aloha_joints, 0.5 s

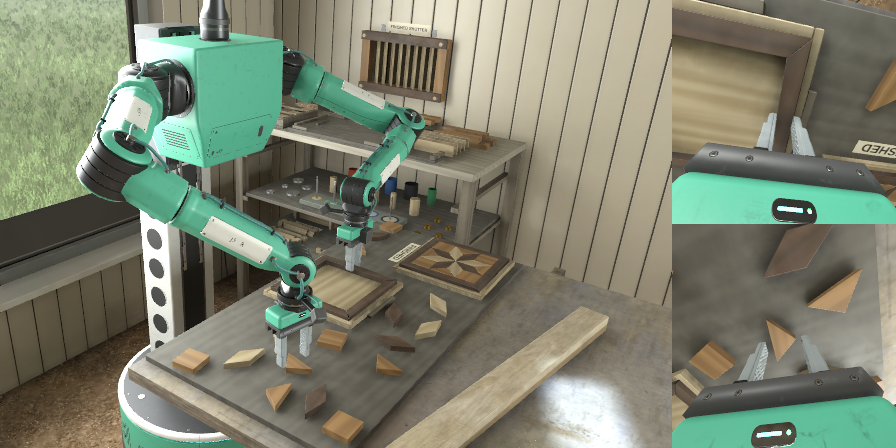R joints 84 49 -118 94 82 -58 -119, 568 -324 771, 0 0 -100, -22 -98 0, 50. L joints 64 35 -99 113 60 -77 83, 439 110 768, 1 0 -100, 0 100 0, 22. Torso joints 661. Base. Camera 1193 -1166 1511, -50 78 -39, 83 56 5
[1.120, 0.611, -1.735, 1.971, 1.042, -1.347, 1.453, 0.20, 1.459, 0.862, -2.058, 1.643, 1.437, -1.005, -2.082, 0.46, 0.661, 0.000, 0.000, 0.000]

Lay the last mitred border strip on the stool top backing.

[1.116, 0.614, -1.737, 1.969, 1.037, -1.343, 1.451, 0.15, 1.433, 0.850, -2.057, 1.621, 1.427, -0.986, -2.083, 0.46, 0.661, 0.000, 0.000, 0.000]
